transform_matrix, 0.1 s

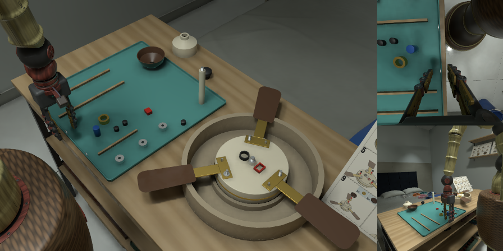R 290 285 35, 0 0 -100, -100 -8 0, 43. Base. Camera 135 -542 868, 40 54 -74, 79 -61 -1
matrix: 0.076 -0.997 0.003 0.290 -0.997 -0.076 0.005 0.285 -0.005 -0.004 -1.000 0.035; gripper: 0.043
base: 0.000 0.000 0.000

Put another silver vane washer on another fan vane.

matrix: 0.076 -0.997 0.002 0.290 -0.997 -0.076 0.003 0.285 -0.002 -0.002 -1.000 0.031; gripper: 0.011
